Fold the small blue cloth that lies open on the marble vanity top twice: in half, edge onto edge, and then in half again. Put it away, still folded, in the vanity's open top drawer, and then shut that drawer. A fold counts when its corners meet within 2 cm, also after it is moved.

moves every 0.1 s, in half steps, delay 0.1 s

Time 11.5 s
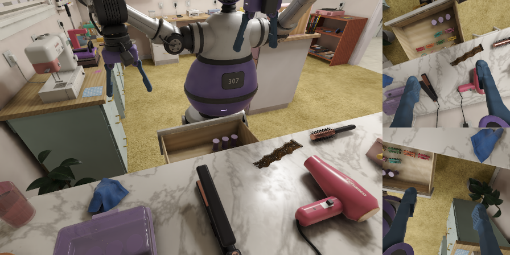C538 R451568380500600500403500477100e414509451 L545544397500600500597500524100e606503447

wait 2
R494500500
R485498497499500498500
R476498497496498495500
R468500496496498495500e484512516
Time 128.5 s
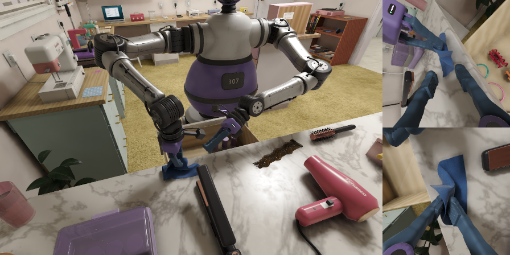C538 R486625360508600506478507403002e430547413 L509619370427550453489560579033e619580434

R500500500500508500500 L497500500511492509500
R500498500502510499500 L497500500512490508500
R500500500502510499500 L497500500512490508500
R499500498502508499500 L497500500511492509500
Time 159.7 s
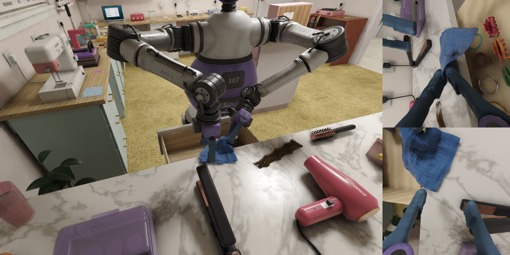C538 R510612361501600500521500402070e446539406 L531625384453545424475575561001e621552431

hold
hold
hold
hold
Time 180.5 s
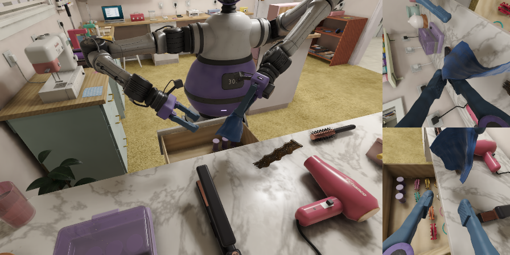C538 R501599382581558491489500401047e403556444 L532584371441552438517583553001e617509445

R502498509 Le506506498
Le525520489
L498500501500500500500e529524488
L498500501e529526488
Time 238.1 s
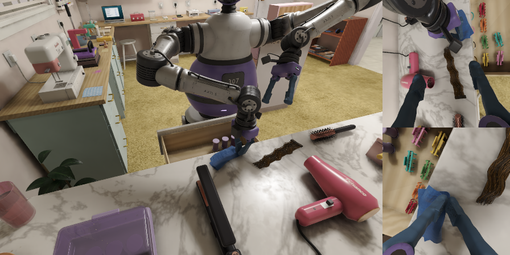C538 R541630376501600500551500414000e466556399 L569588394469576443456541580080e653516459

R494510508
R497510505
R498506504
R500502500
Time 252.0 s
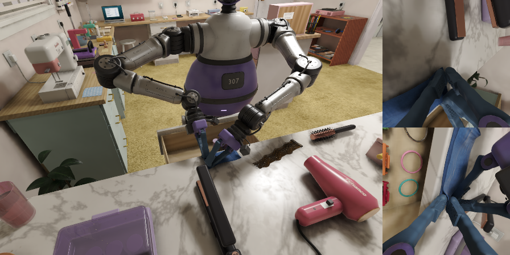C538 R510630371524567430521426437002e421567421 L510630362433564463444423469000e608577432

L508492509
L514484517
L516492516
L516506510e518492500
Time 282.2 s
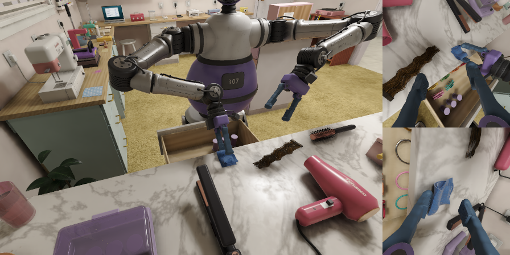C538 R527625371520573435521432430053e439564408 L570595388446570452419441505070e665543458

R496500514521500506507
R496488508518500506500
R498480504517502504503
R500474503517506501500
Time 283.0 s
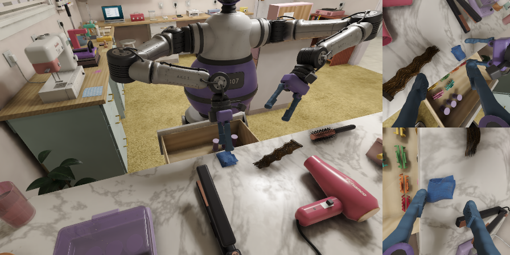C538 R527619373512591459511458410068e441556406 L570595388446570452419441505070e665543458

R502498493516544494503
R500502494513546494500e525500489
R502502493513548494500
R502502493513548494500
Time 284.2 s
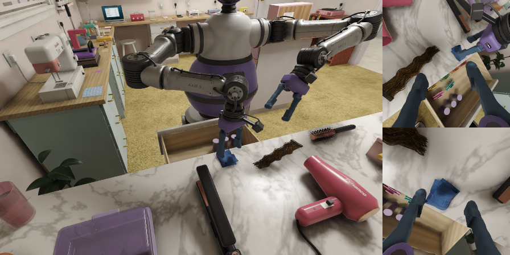C538 R529620368498599490419492442071e454559401 L570595388446570452419441505070e665543458

R503504495513540494500
R503502495510532497500
R502502496506520498500
R500500497503510497500
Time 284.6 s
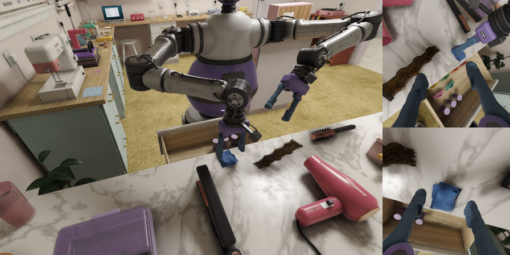C538 R530620367500600499406499466071e457561401 L570595388446570452419441505070e665543458

hold
R500500500
hold
R499502498498500501461
R488512492
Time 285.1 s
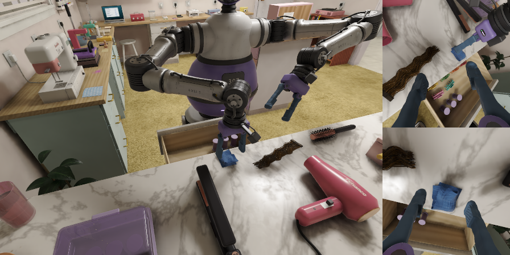C538 R530620367501600500405501468071e457561401 L570595388446570452419441505070e665543458

R477522485500500500460
R472526482500500500460
R476524484500500500469
R488522492
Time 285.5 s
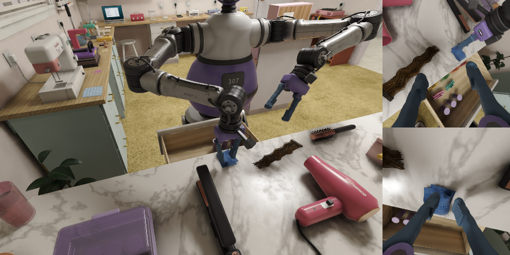C538 R526624364500600499405500469015e455563402 L570595388446570452419441505070e665543458

R497518497
R503516500
R504512502
R505510503
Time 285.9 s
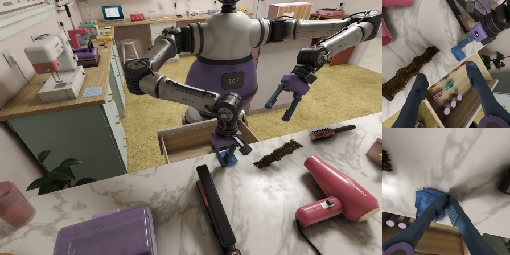C538 R524628363500600499405500469000e454565402 L570595388446570452419441505070e665543458

R504510502
R503510500
R500508500
R500506500
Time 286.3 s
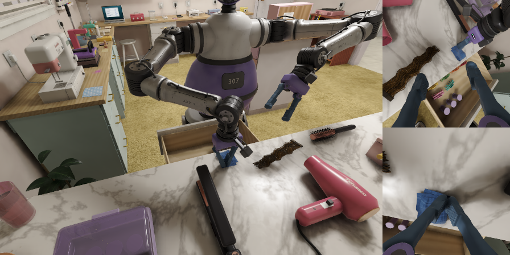C538 R525631363500600499405500469000e455566402 L570595388446570452419441505070e665543458

R499502498
R500492500
R501480504
R508470522e496480498
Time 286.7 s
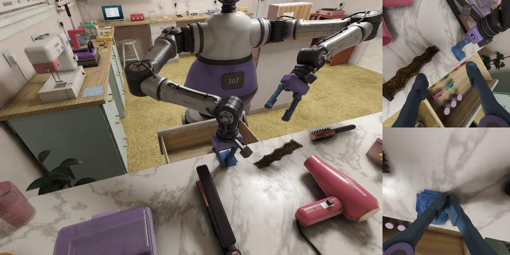C538 R525630363500600499405500469000e455566402 L570595388446570452419441505070e665543458

R517470538
R524484550
R528502549
R520516533
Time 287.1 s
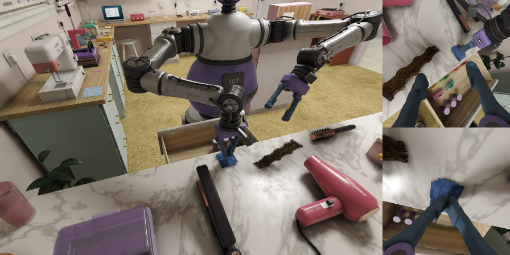C538 R528625371500600499405500469000e454563402 L570595388446570452419441505070e665543458

R510522512
R504522502
R503520497
R500516497
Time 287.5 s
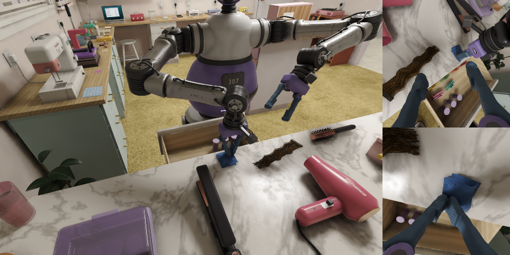C538 R531629375500600499405500469000e456565402 L570595388446570452419441505070e665543458

R500510497
hold
R500502497
R499490496
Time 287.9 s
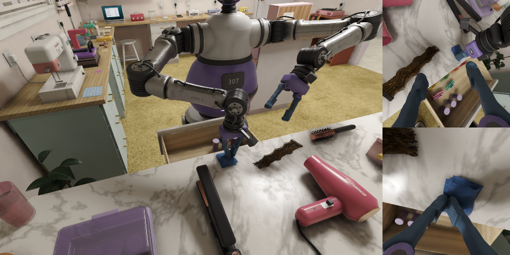C538 R531631375500600499405500469000e456566402 L570595388446570452419441505070e665543458

R498474494500500500540
R495462481500500500540
R493460467500500500540
R493470467500500500540
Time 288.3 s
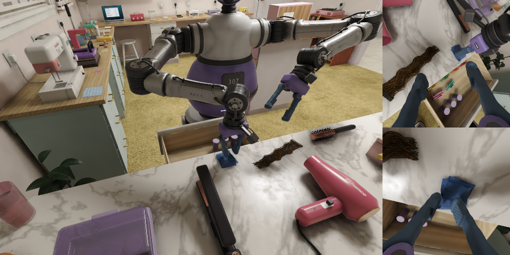C538 R531625371500600499405500469034e456564401 L570595388446570452419441505070e665543458

R494480474500500500529
hold
R499498496
hold
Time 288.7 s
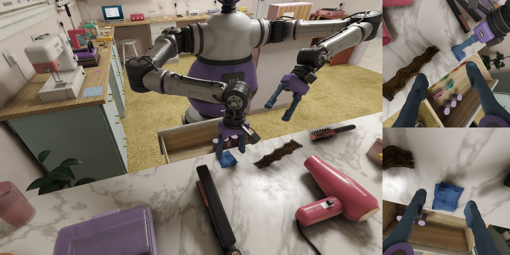C538 R530621367500600500405500469070e457562401 L570595388446570452419441505070e665543458

hold
R500498503496490501500e497488500
R498496507493478501500
R496494508488468502500
R495494510484460503500
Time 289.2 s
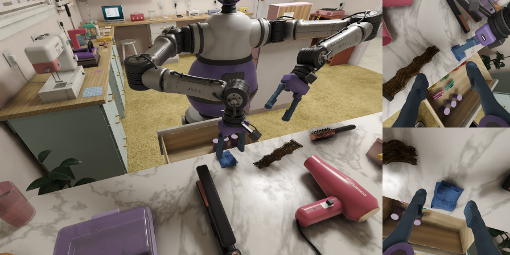C538 R529621368500600496409498458070e456560401 L570595388446570452419441505070e665543458

R495494512481454503500
R496494514483452501500
R496494514483452501500
R496496514481454503500
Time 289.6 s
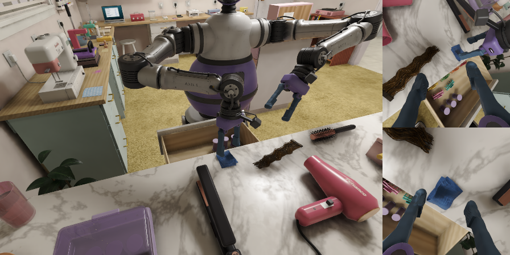C538 R528619370502598483429489430070e451559403 L570595388446570452419441505070e665543458

R496500514481454503500
R496502511481454503500e472490510
R496506511480456507500
R495508512475458511500
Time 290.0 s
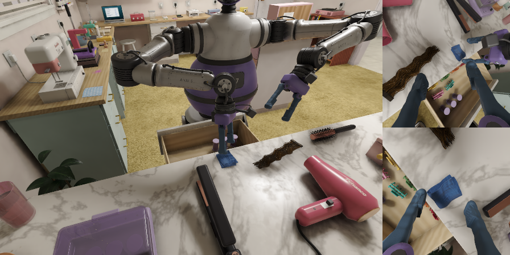C538 R527619373508595470458476413070e445558405 L570595388446570452419441505070e665543458

R495514512472460513500
R495518512472462513500
R495520512473462515500
R496522511473462515500
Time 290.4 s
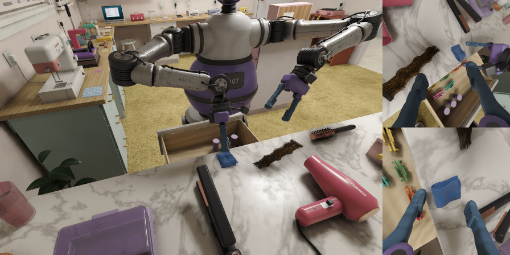C538 R526623376511588454489455412070e442558406 L570595388446570452419441505070e665543458

R498522510472462513500
R496520508473466512500
R496520508481474508500
R500524506487484506500
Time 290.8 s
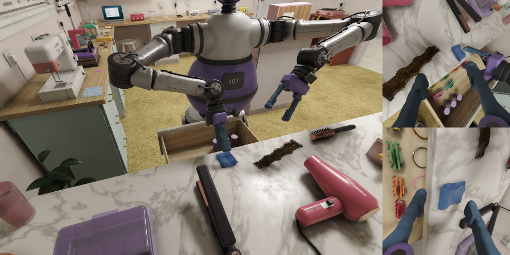C538 R526628378518578440518437424070e439561408 L570595388446570452419441505070e665543458

R498530501491494502500e504512499
R500536500494498500500
R500536500
R498532501499500498500
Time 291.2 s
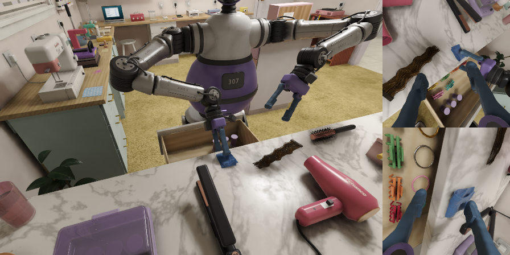C538 R525634379519575437522434428070e440564408 L570595388446570452419441505070e665543458

R498518510
R494504521499500498500
R490502529496500498500
R490504529493500498500
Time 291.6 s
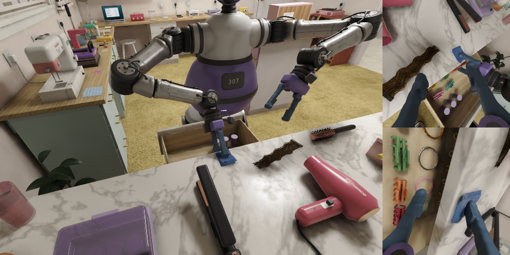C538 R525637381520574436521432429070e439567408 L570595388446570452419441505070e665543458

R492506525490500498500
R494506521490502498500
R495504512493502498500
hold
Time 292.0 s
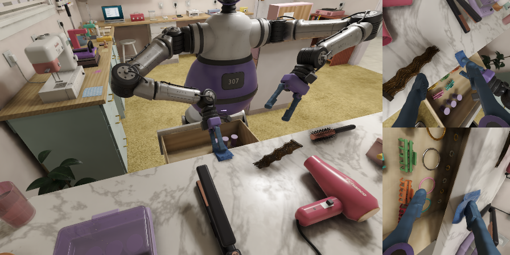C538 R523638386521569430519427434071e438571410 L570595388446570452419441505070e665543458

R498502501
R500502500501500502500
R500502500500500500489
R499498498496500498500
R499494496490500498475
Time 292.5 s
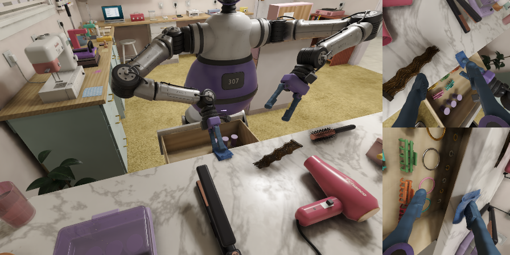C538 R523638387522567429519426436068e438572410 L570595388446570452419441505070e665543458

R500494494490500498500
R500496494490500498485
R502492490490500498500e505496496
R501496492493500498487e505494496
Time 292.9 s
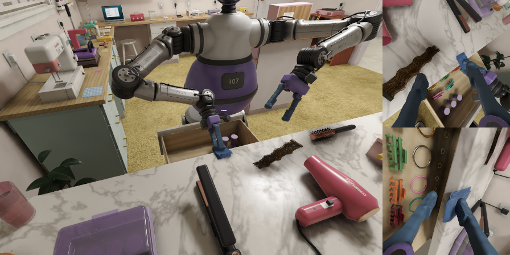C538 R524635385524560423517420443034e438573410 L570595388446570452419441505070e665543458

R501492489494500500500e503500500
R501494492497500500489e503500500
R502492490497500500500
R502492490500500500495
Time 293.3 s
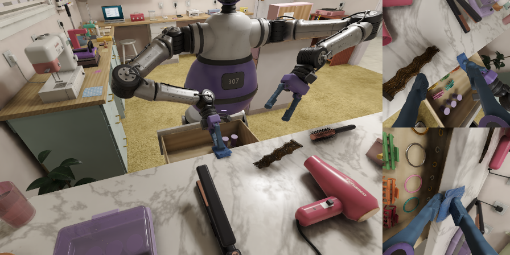C538 R524633383525556421516417446012e438572410 L570595388446570452419441505070e665543458

R502490490
R500494494
R502498496500500500495
hold
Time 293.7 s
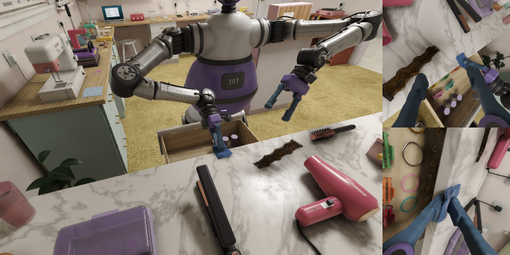C538 R524631382525556421516417446004e438571410 L570595388446570452419441505070e665543458

R500500500
R497498500
R497484503
R497468505
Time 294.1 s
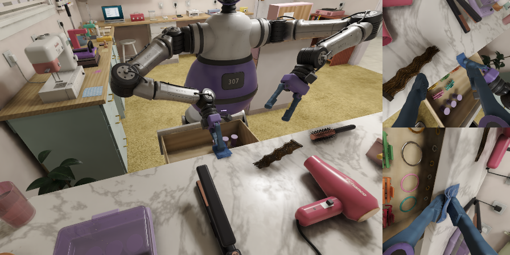C538 R524631382525556421516417446004e438571410 L570595388446570452419441505070e665543458

R491462508500504500500
R486464509500508500500
R481476508501518502500
R478488508503530500500
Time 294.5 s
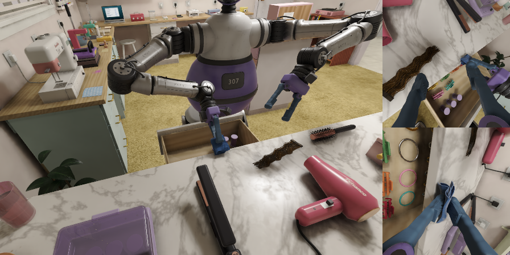C538 R522623384521556420513417445004e436568410 L570595388446570452419441505070e665543458

R474494509503536500500e531508484
R468498509504540502500
R462500511506542500500
R462502514504540499500
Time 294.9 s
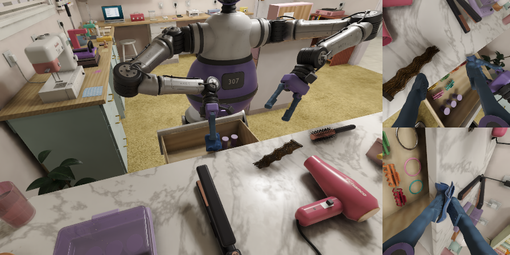C538 R515622386498559419498419441004e441569408 L570595388446570452419441505070e665543458

R460506515504540499500
R459510514506540500500
R463512513504540499500e519508495
R468514511503540497500e531474481
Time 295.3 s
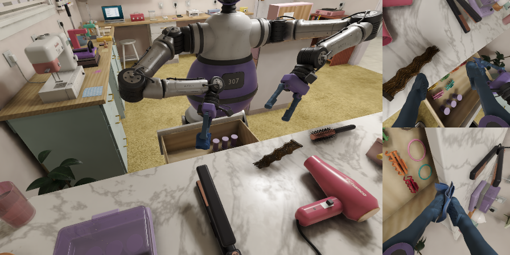C538 R507623389475562426479422441004e444575407 L570595388446570452419441505070e665543458

R471514512505540496500e533454477
R471514512505542496500e529460481
R469518513506542495500e519472489
R469522513506540495500e509486495
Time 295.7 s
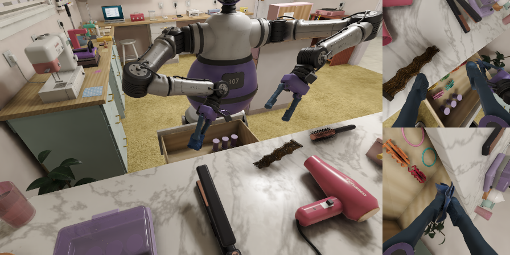C538 R500627391456565438460424449004e451568404 L570595388446570452419441505070e665543458

R469522513505540496500e503494497
R468524514505540496500e503490497
R468524514503540495500e503482497
R469522513503540495500e499482498
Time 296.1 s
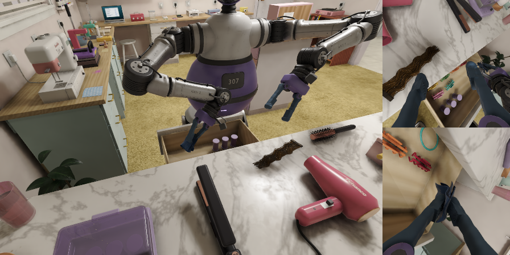C538 R493632394442568456444427461004e452565403 L570595388446570452419441505070e665543458

R472522513505538496500e496482498
R473520512505534496500e494482500
R479516510505526496500e493486501
R485510507502518496500e494494502
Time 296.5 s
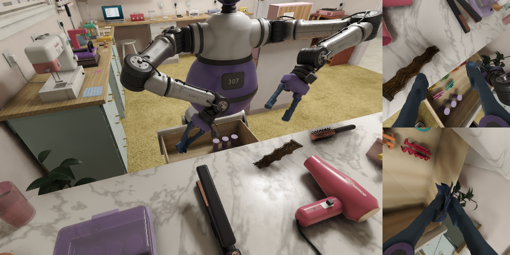C538 R487636397434571475433430476004e452561402 L570595388446570452419441505070e665543458

R493506504e496496501
R498502501500502500500
hold
hold
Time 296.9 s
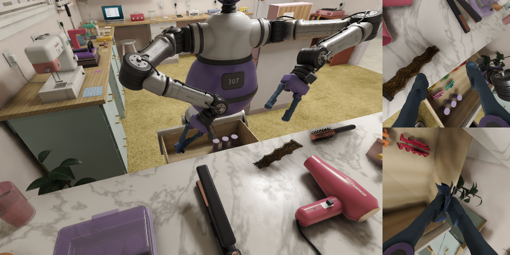C538 R485637398434572480431431480004e451560403 L570595388446570452419441505070e665543458

R499520498
R497544497498500501500
R498568494498500504500
R498584494
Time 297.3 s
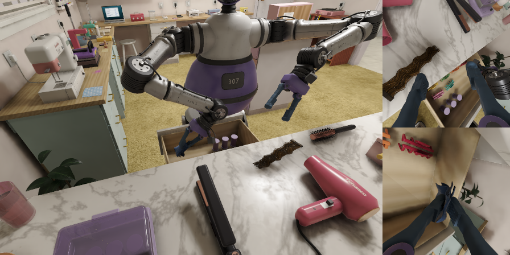C538 R485644397433571479432430480004e452563402 L570595388446570452419441505070e665543458

R499580496500500503500
R500568497498500504500e528536500
R506558500
R513552502497500503500
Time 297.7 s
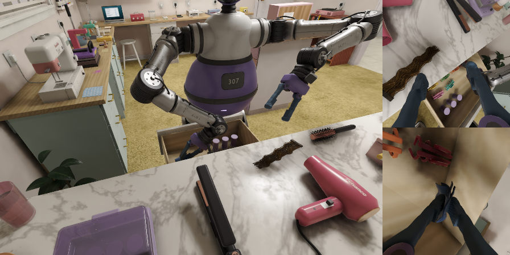C538 R485661397430569479434427481004e459573402 L570595388446570452419441505070e665543458

R515544506498500504500
R518534506498500504500
R519526504
R519520504498500501510
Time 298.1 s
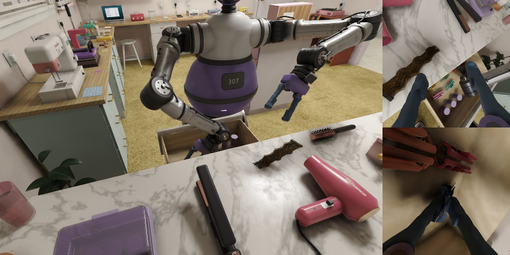C538 R488670398428566478436425482004e466581403 L570595388446570452419441505070e665543458

R510508502
R500494500500498500522
R493488498
R494490500502500499515
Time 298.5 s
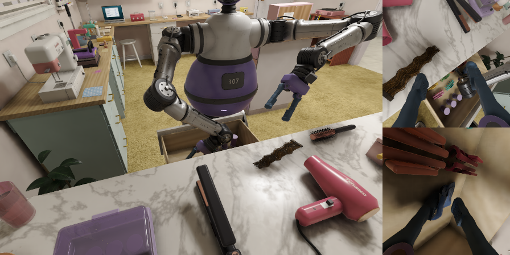C538 R490670398428566478437425481025e468583404 L570595388446570452419441505070e665543458

R494492500502500493500
R497494500504500483511
R500494500504500481500
R507496502506500479509e469480500
